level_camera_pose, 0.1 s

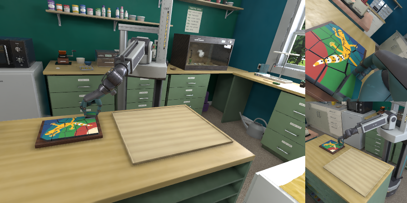R -298 436 820, -10 99 -3, -92 -11 -37, 43, tips 15 15 122, 24 74 123, 7 73 123, -8 28 64, -17 31 56. Base. Camera 490, 4 38 92, 100 -9 0
R425609455490599497408489463043t500500500i500500500m500500500r500500500l500500500 B500500500

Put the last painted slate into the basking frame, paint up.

R425610455489599496408489463028t501513498i500493499m500494498r500500499l501500501
